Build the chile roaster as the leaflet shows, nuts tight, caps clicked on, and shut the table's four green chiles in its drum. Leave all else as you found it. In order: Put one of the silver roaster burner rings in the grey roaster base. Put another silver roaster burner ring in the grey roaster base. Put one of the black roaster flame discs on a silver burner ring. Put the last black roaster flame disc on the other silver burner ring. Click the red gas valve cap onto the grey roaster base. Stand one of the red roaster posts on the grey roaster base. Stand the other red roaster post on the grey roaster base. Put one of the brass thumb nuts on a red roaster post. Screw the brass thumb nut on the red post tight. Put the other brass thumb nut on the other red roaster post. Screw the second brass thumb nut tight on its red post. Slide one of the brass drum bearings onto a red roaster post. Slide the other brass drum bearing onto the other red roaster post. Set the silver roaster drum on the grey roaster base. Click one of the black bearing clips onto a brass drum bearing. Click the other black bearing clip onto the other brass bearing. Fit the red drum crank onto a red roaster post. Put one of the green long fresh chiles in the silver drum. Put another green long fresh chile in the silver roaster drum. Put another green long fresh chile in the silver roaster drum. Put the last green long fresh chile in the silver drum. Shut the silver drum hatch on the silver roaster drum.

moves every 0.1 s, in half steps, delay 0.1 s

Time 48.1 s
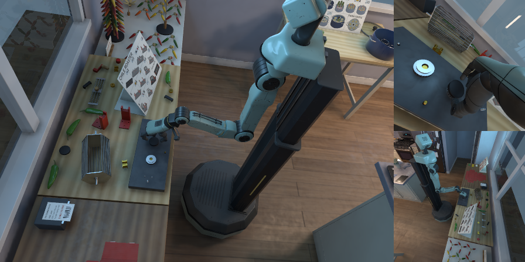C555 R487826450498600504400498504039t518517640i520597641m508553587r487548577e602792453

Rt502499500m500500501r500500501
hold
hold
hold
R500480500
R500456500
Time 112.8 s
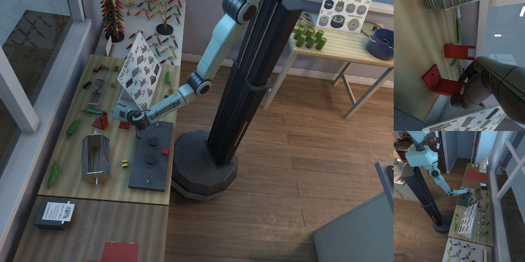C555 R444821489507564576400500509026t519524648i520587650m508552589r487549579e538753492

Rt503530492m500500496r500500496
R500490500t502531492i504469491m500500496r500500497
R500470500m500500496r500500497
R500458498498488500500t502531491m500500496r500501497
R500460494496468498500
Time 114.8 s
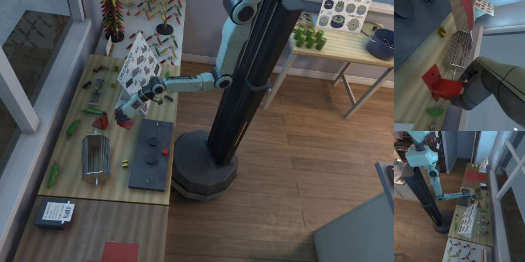C555 R441803471432569525470505405025t520526648i519586650m508554576r486551567e568758512

R501496484498460502500
R501496484498456502500
R501498484498452504500
R503500486496448504500
R503508490496448502500
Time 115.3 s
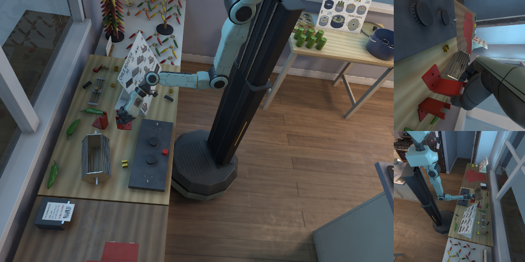C555 R441803466426566493512503401025t520526648i519586650m508554576r486551567e563758511

R500520496496448502500
R498532500496460502500
R498540500498478500500t501531491i505469490
R502546500
R502546500500498498500
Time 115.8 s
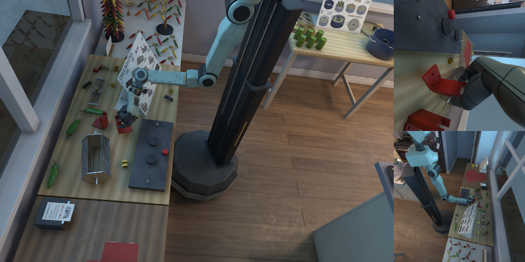C555 R441810464431564466545501410025t520526648i519586650m508554576r486551567e550757511

R502546500
R502542502
R502528502
hold
hold
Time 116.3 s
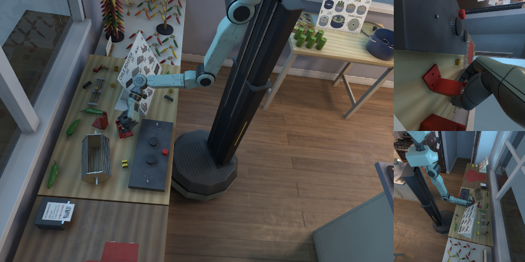C555 R441821464431564466545500411025t519526648i519586650m508554576r486551567e547757511

hold
Rt501529492i505470491
R500502500t500514497i502485497
R498500500t501500500i500500501
Rt500499500i500501500
hold
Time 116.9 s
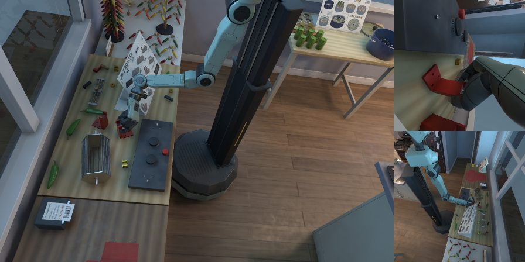C555 R441821464432564466545500411028t519524648i519588650m508554576r486551567e546757511

Rt500499500i500500499
Ri500501500
Rt500495500i500505500m500500501r500499501
Rt500492500i500509500m500499506r500498506
Rm500498509r500497508
Ri500503500m500499509r500498508
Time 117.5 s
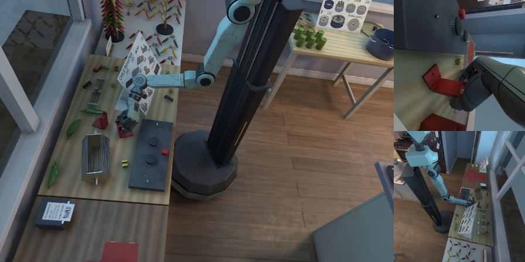C555 R441821464432564466545500411038t519517648i519595650m508553580r487549571e546757511

Rt500499500m500500507r500500506
Rr500500504
hold
Rm500500501
hold
Rm500500501
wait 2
R500484500
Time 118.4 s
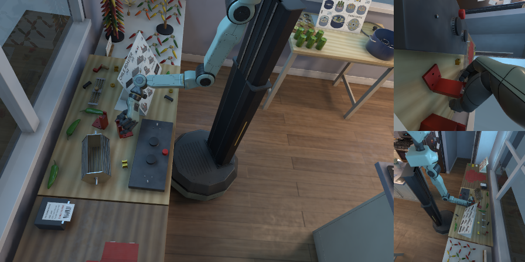C555 R441821464432564466545500411040t519515648i519596650m508552589r487548579e546757511

R500468500
R500460500
R500456500
R500460500
R500472500
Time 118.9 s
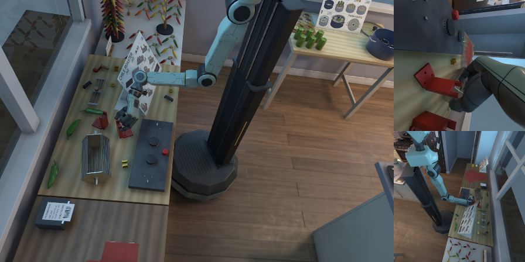C555 R441814464432564466545500411040t519515648i519596650m508552590r487548579e548757511

R500486498
hold
hold
hold
Ri501502501m500500501
Rt500494501i502509501m499501513
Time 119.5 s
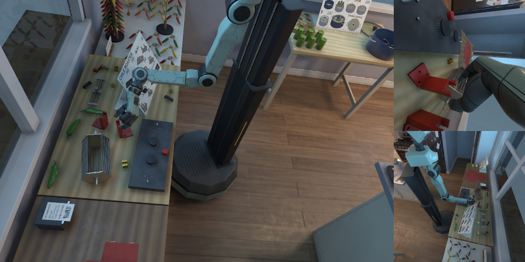C555 R441809464432564466545500411040t519515648i519597650m508552590r487548579e549757511

Rt500484501i505515501m498513537
Rt500477500i507522499m499546554
Rt500479498i507519498m501562544
Ri507512498m502551519
Rm502531503
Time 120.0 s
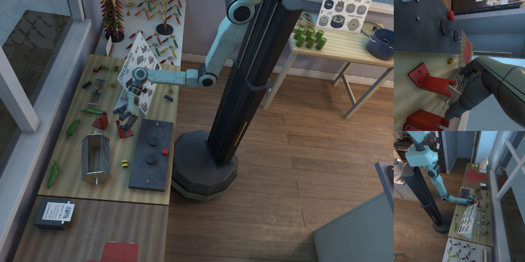C555 R441809464432564466545500411105t519490648i528623650m507604650r487548579e549757511

Ri502501500m501515500
Rm500508500
hold
hold
R498496500502510494500t500507501i500497501m500496500
R498494498505522488500t500511501i500493501m500493500
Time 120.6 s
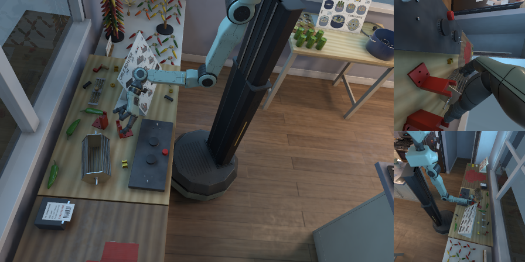C555 R441809464432564466545500411115t519487647i531625649m508626650r487548579e549757511

R496492496506532480500t500513501i500491501m500490500
R494490496506540474500t500511500i500490500m500490500
R494490496506546472500t500510500i500491500m500489500
R494490498504546474500t500510500i500491500m500489500
R494490498500546474500t500511500i500491500m500489500
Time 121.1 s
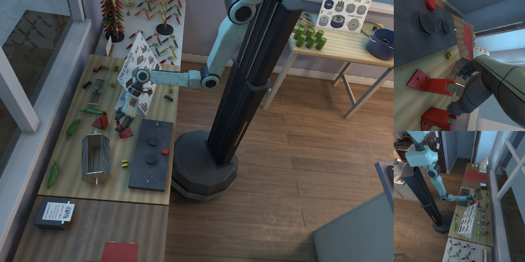C555 R440807464439579491514500401088t519505649i531611651m508612650r487548579e552758509

R494490496496548474500t500511500i500491500m500490500
R494490496494550473500t500510500i500491500m500490500
R494492498492550473500t500509500i500490500m500489500
R494492498490552473500t500508500i500490500m500489500
R494492498488554475500t500508500i500490500m500489500
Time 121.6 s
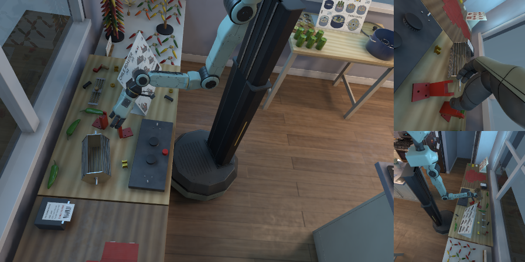C555 R440805464462592512468499405056t519521649i531596651m508595650r487548579e550757507

R496492498486554477500t500502500m500494500
R496488498482556476500t500503500i500493500m500495500
R496490498482556478500t500500499i500497499m500498499
R496500498481552482500t501510498i500494498m500494498r500500499
R498510500483544487500t500501500i500499500m500499500r500500501
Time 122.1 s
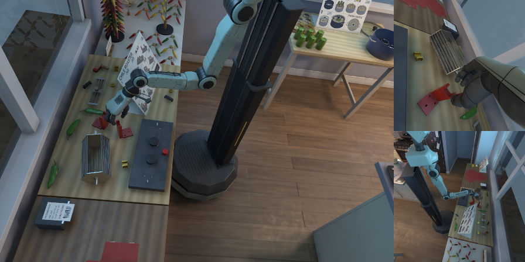C555 R440803464491599510424499435037t519527649i531584650m508583650r487548579e546756505

R500514502489530491500t500502500i500498500m500499500r500501500
R500514502492518495500t500497501i500501501m500503501r500500501
R500508500496510500500m500502500
hold
R500500500500500500500
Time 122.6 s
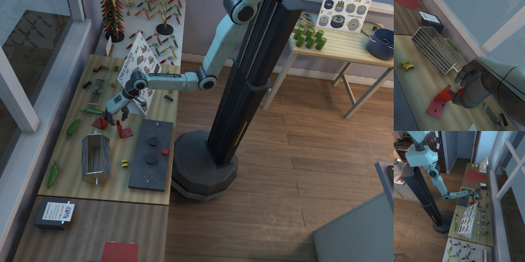C555 R440806463500600500410500457034t520530649i531583650m508583650r487548580e547757505

hold
hold
hold
hold
R502522498
R502544498
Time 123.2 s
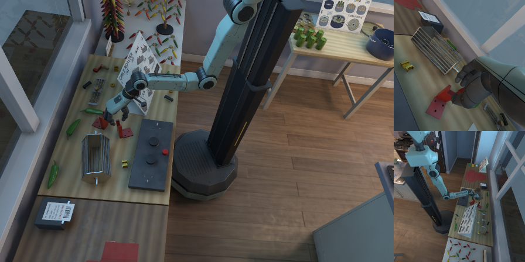C555 R440806463500600500410500457035t520529649i531583650m508583650r487548580e547757505

R502552498
R500546500
R500542500
R500540500
R500538500
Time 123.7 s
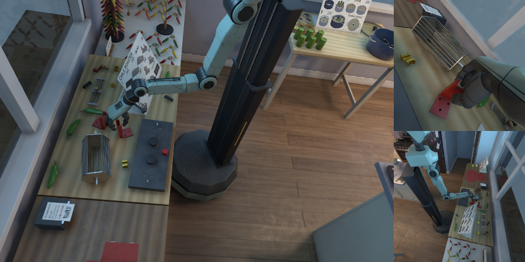C555 R440819463500600500410500457035t520529649i531583650m508583650r487548580e547757505

R500534500
R500520500
hold
hold
hold
Rt500504500i500495500m500497500
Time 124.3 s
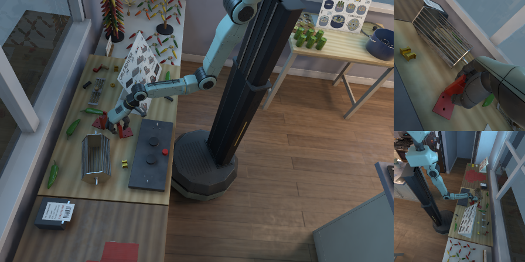C555 R440825463500600500410500457035t520529649i531583650m508583650r487548580e546756505

Rt500505500i500494500m500496500
Rt500505500i500493499m500496500
Rt500504500i500493499m500496500
Rt500504500m500496500
Rt500504500i500496500m500496500
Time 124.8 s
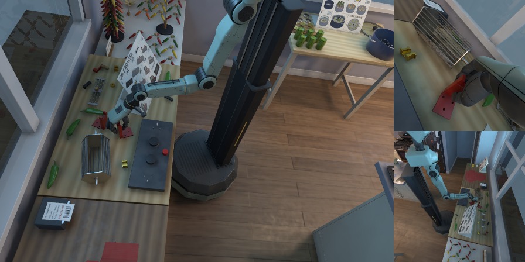C555 R440825463500600500410500457021t520535649i531574650m508578650r487548580e546757505

Rt500504500i500501500m500496500
Rt499504500m500496500
Rt499500500m500496500
Rt500502499m501500500
Rt501513496i499494498m500495497r500500498
Rt503525492i498489497m499490495r500500496
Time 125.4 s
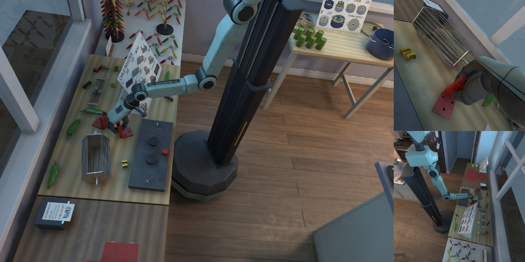C555 R440825463500600500410500457016t520539649i531574650m508573650r487548580e546757505

Rt503531488i498485495m499486493
Rt503527490i498487496m499487495r500500496
R500488500t502520493i498490497m499490496r500500497
R500470500m499490496r500500497
R508452501500492500500t502522492r500501497
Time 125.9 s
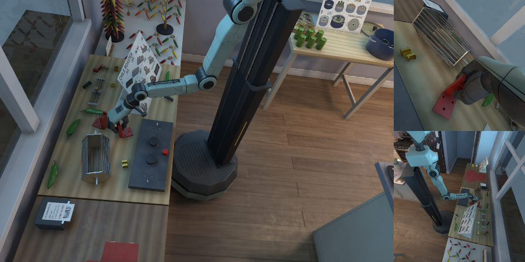C555 R440825463500600500410500457013t520541648i530573650m508572649r487548575e547757505

R522438500500478498500t503525491i499488496m500488495r500501497
R546436500502464496500t503528489i498486495m500487494r500501497
R576438500502454494500t503529488i498485495m499486494r500501497
R596450500502448494500m499486493r500501497
R600464498502442496500r500501498
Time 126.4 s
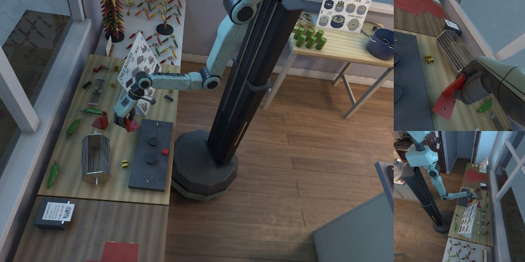C555 R453808463501600502426502432012t520541648i530573650m508572649r487550569e552758508

R600476498500438496500
R599484496498436496500
R593498495496440498500r500501499
R583514497496446500500
R560524497496456500500
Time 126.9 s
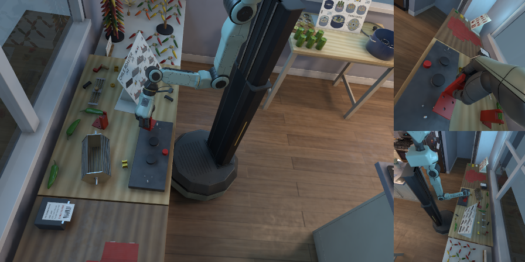C555 R479805462500600502474502404012t520541648i531573650m509572649r487551567e564758511

R534528499496470498500
R512522501498482498500
R502512500
R500502500500498498500
hold
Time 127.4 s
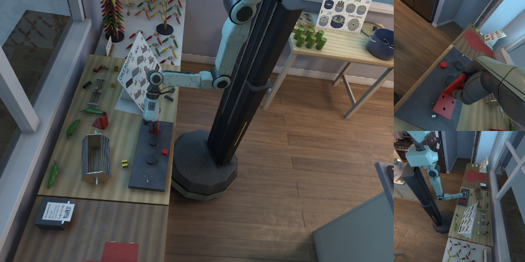C555 R485810462500600500494500400012t520541648i531573650m509572649r487552567e566758511

hold
hold
hold
hold
R507500511
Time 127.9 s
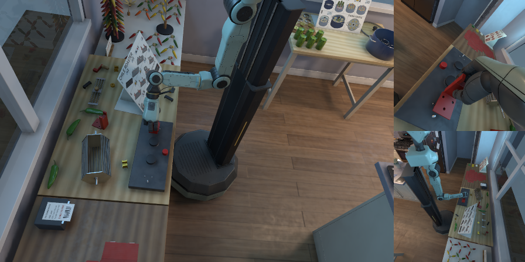C555 R486810462500600500494500400012t520541648i531573650m509572649r487552567e566758511

R513500519498498498500
R514500523
R512502523498498498500
R509504515
R504506506
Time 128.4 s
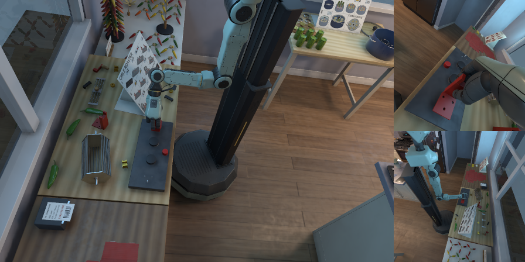C555 R489811467502600498495498400012t520541648i530572650m509572649r487552567e568758511

hold
hold
hold
R498500500
R498504500
R500506500
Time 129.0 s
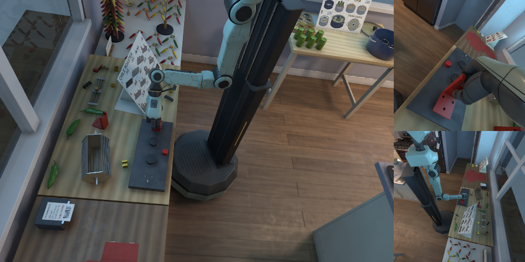C555 R489812467502600499496499400012t520541648i530572650m509572649r487552567e569758511

R500508500
hold
hold
hold
R500504502
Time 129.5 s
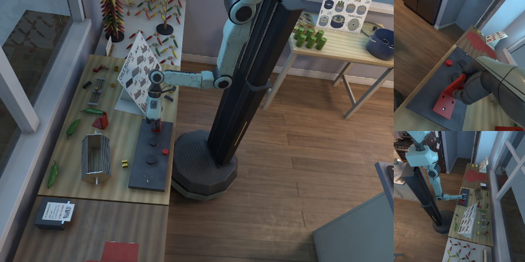C555 R488814467502600499496499400012t520541648i531573650m509572649r487552567e568758511

R502510502500502498500
R502512500
R500510500
R500508500
R500504500
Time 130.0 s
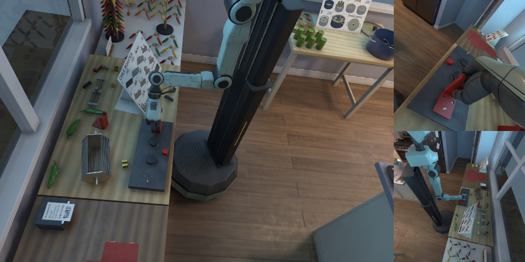C555 R489817467503600499495499400012t520541648i531573650m509572649r487552567e568758511

R500502500
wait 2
Rt501514495i499492497m499493497
Rt500499500i500499500m500499500
Ri500501500m500501500
R500500500
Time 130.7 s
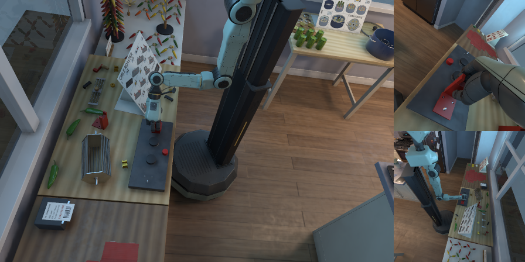C555 R489817467503600499495499400015t520539648i531573650m509573650r487552567e568758511

Rt500501500i500501500m500501500
Rt500500499i500501500m500501500
Rt500496500i500505500m500505500r500500501
Rt500490500i500508500m500509500r500498506
Ri500506500m500506500r500497508
Rt500495500r500497508
R500496500r500499506
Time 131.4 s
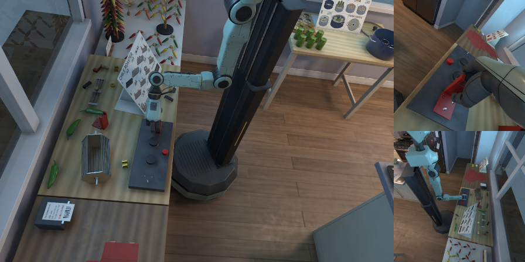C555 R489817467503600499495499400032t520531649i531581650m509582650r487549572e568758511

R500478500i500501500m499501500r500500504
R500456500
R502442500
R500436500r500500501
R498440500500506500500
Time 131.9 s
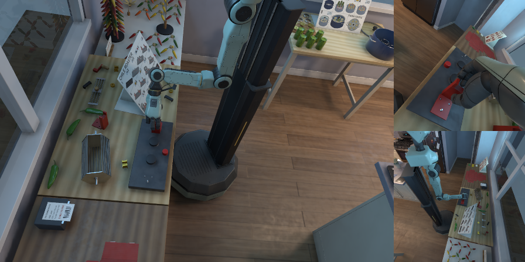C555 R489809467502600499495499400034t520530648i531583650m508583650r487548579e568758511

R492448499500518500500
R470464502500536498500
R442478503502554498500
R415490507502564500500
R399500508502566502500
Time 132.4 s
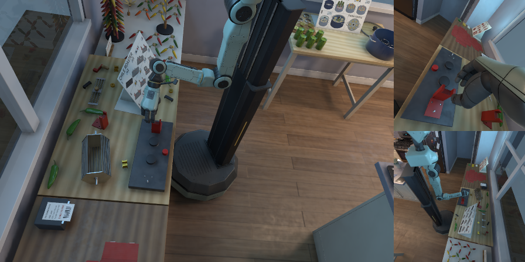C555 R484797468503600499475499403034t520530648i531583650m508583650r487548580e568758511

R395504510502566502500
R399504510502568502500
R403506510502568502500
R403508510502568502500
R401508510502568504500
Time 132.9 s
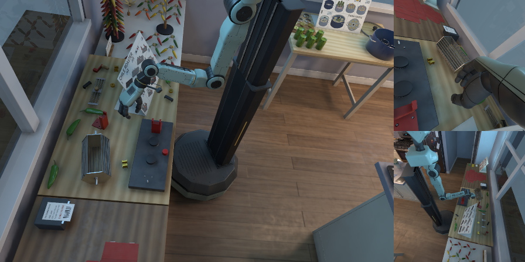C555 R455797470503600499418502442034t520530648i531583650m508583650r487548580e557758509

R401510510504568504500
R397514512504568502500
R397516512502566504500
R411520511502562504500
R433526509504554504500
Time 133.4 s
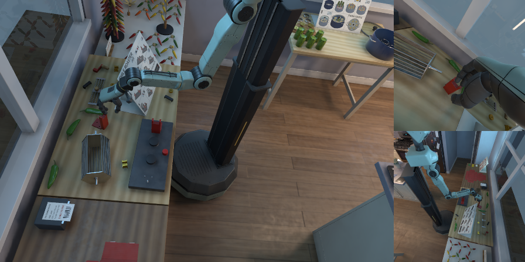C555 R427800474502600499400502503034t520530648i531583650m508583650r487548580e538754503

R461524505504540502500
R486520501502526502500
R498512500502514502500
R500506500
hold
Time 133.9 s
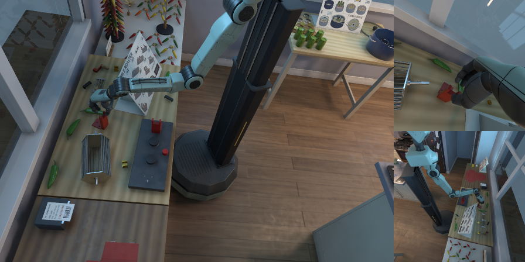C555 R417806475500600500407500536034t520530648i531583650m508583650r487548580e528751498

hold
hold
hold
hold
R502522500
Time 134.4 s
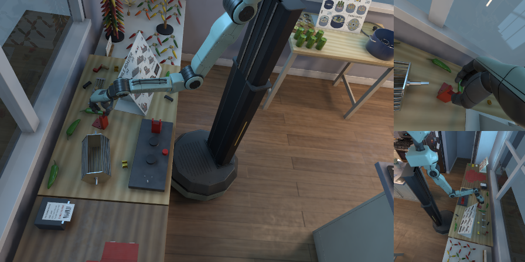C555 R417806475500600500407500536034t520530648i531583650m508583650r487548580e528751498

R500544500
R500550500
R498544500
R500542500
R502540500
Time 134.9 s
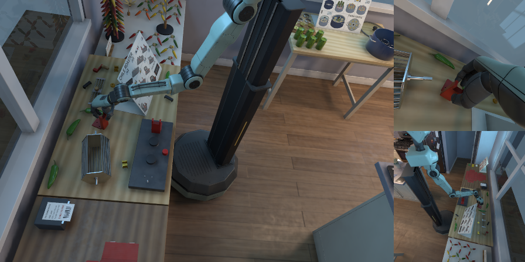C555 R417817475500600500407500536034t520530648i531583650m508583650r487548580e527750497

R502538500
R500532500
R500518500
R500506500
hold
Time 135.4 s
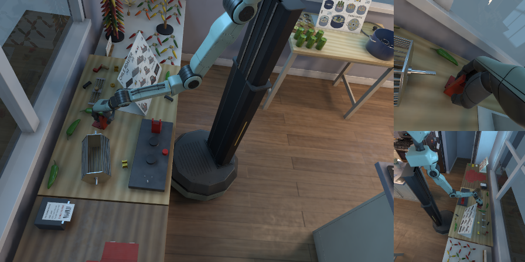C555 R417825475500600500407500536034t520530648i531583650m508583650r487548580e526750497

hold
Rt500501500i500498500m500499500
Rt500504500i500495500m500495500
Ri500495500
Rt499504500i500494500m500495500
Rt499503500i500494500m500495500
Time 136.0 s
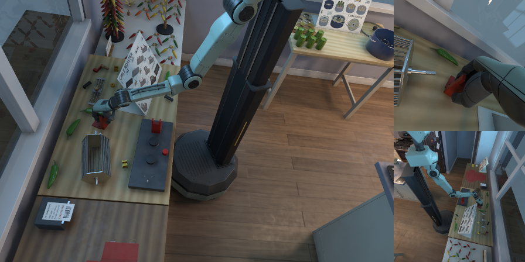C555 R417825475500600500407500536026t520533648i531578650m508578650r487548580e526750497

Rt500503500i500494500m500495500
Rt500504500i500494500m500495500
Rt500504500i500499500m500495500
Rt500504500m500495500
Rt501505499i499495499m500498499
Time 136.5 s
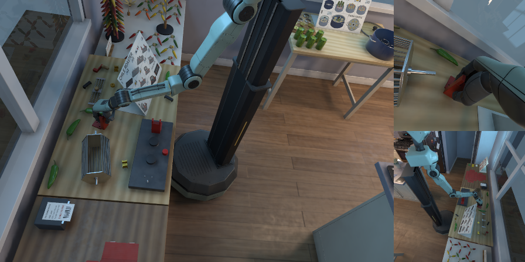C555 R417825475500600500407500536016t519537649i531572651m508572650r487548580e526750497

Rt502517495i498489497m500492496r500500497
Rt503527489i497484494m499487493r500500496
R500498500t503530488i497484494m499486493
R500480500t503530488i497482494m499485493r500500497
R504460498500498498500r500500497
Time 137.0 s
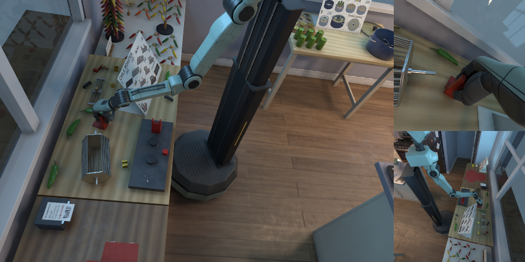C555 R417825475500600500407500536012t519540648i530570650m508571649r487548576e526750497

R521452490500482498500r500500497
R546456476500466498500r500501497
R577462462498462500500r500501497
R598466452498462500500
R609470446500464498500r500501497
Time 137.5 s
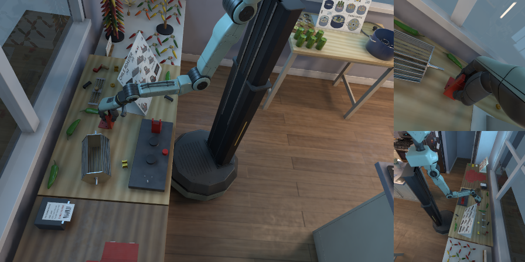C555 R430814469501600500401501513012t519540648i530570651m508571650r487549571e538754500

R609470444500464496500
R609472445498464496500
R609472445498464496500r500502498
R609470446500462496500
R609466446498460498500
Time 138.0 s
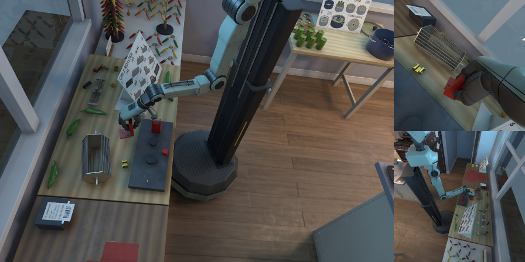C555 R460806454502600501402502479012t519540648i530570651m508571650r486552567e559758507

R609466446498458496500
R609466446500458496500
R609466446500458496500
R611468447498458496500
R611468447498458496500
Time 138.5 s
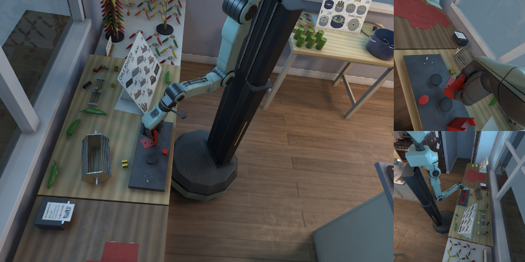C555 R490797439502600503418503443012t519540648i530570651m508571650r486552567e571758516

R611466447500458496500
R609466446500458496500
R608466448498458494500
R610466449498458494500
R608466450500458496500
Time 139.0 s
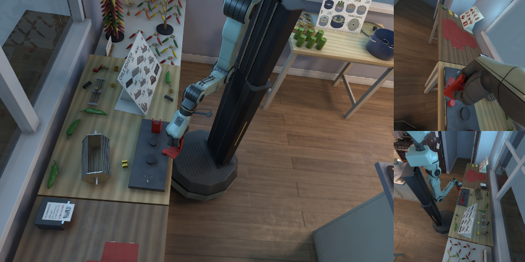C555 R517789427502600504443505418012t519540648i530570651m508571650r486552567e571758521

R598470456500462496500
R581474460500468496500
R557480470500478496500
R536486481498486496500
R517494491
